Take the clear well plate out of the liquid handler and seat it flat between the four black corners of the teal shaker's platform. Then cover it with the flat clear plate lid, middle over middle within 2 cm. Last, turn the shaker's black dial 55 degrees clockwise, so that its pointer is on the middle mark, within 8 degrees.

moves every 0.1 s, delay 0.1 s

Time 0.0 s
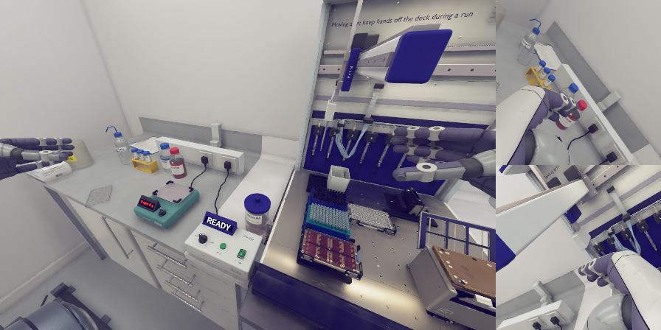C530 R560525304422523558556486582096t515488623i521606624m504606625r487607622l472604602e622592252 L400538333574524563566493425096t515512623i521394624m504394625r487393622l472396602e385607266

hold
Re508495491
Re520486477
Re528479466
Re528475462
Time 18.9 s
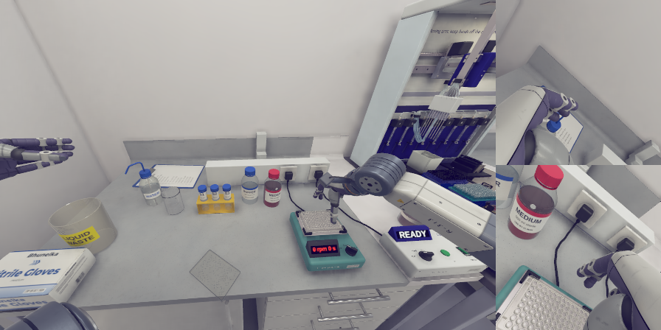C530 R566597350497600500493500600089t515490624i521603625m506585623r490540566l479539560e622568263 L400539333574524563566493425096t515512623i521394624m504394625r487393622l472396602e385607266

Rt500498499m501471460
Rm501490478
Rt500499500m501497493
Rm500499494
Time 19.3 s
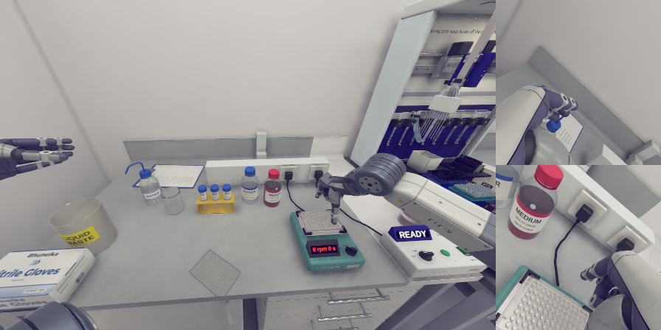C530 R566597350497600500493500600070t515488623i515601625m506544579r490540566l479539560e622568263 L400539333574524563566493425096t515512623i521394624m504394625r487393622l472396602e385607266

hold
hold
R497499498501501504500t500502501i499500500
R493498496503503508500t500506502i500495501m500500498r500500499l500500499
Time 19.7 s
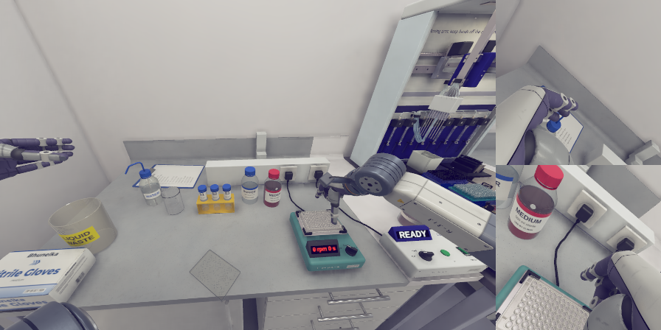C530 R566597350497600500493500600070t515488623i515601625m506544574r490540566l479539560e622568263 L400539333574524563566493425096t515512623i521394624m504394625r487393622l472396602e385607266

R487498492504505513500t500502501i500499500m500499500r500500499l500499500
R479498488506507516500i500503499m500500501r500500501
R468503483506508517500m500500501r500500501
R458507479506508517500
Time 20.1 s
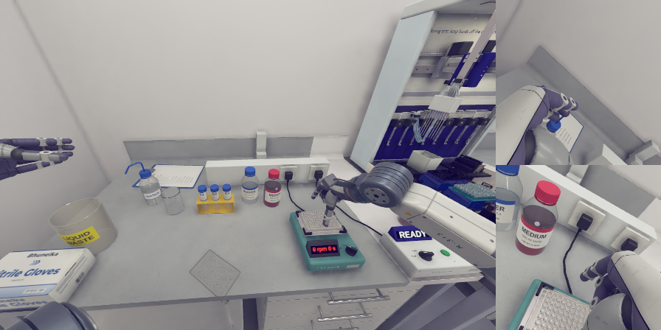C530 R557596345476597509503491600067t515491624i515602625m506543575r490540566l479539560e624574259 L400539333574524563566493425096t515512623i521394624m504394625r487393622l472396602e385607266

R452511477505507516500e493531497
R449512476504507514500
R448513476503506512500
R447514476503506511500
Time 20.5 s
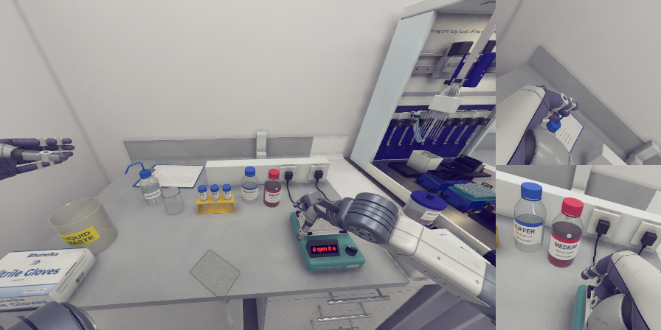C530 R536600336459589518515487598068t515490624i515603625m506544574r490540566l479539560e620586260 L400539333574524563566493425096t515512623i521394624m504394625r487393622l472396602e385607266

R447515476503506510500
R448514477502506509500
R447513477502507509500
R447512478501507508500
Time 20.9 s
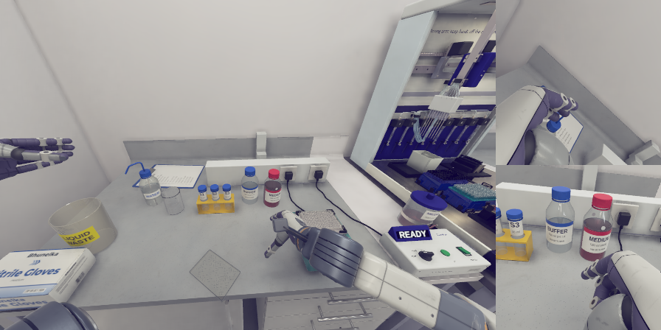C530 R515606327449582525526486596068t515490624i515603625m506544574r490540566l479539560e607598265 L400539333574524563566493425096t515512623i521394624m504394625r487393622l472396602e385607266

R449510479501507507500e466496529
R451509481500506506500e476453545
R453507483499508505500e467442550
R451506483497511505500e446466541
